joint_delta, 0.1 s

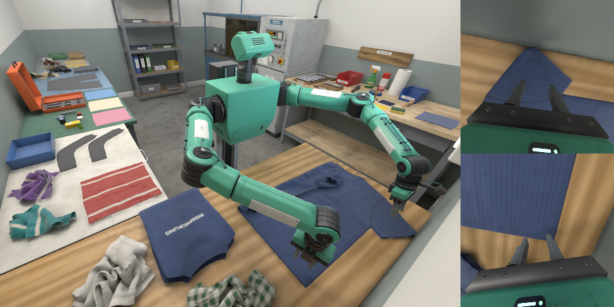R joints 93 31 -105 68 -78 81 -74, 718 -236 894, -7 4 -100, 94 32 -6, 38. L joints 96 26 -112 60 98 -66 34, 800 239 900, 20 0 -98, 0 -100 0, 51. Torso joints 599. Base. Camera 863 -646 1555, -66 48 -58, 57 82 3

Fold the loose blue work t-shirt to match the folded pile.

R503484481471494482568501 L491494498488477540506497
